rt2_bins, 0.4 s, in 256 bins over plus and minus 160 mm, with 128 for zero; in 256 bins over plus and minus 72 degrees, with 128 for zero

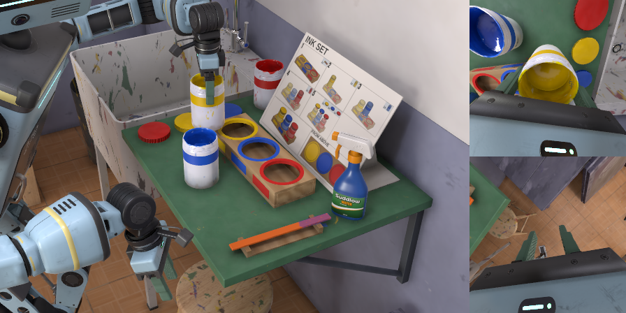R 474 -387 933, 26 0 -97, -5 -100 -1, 45. L 507 209 1035, -1 0 -100, -20 98 0, 87. Base. Camera 649 -1237 1854, -4 81 -58, 100 5 0

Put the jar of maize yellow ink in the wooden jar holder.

0 128 128 128 128 128 128 151 180 146 120 128 127 157 75 128 128 128
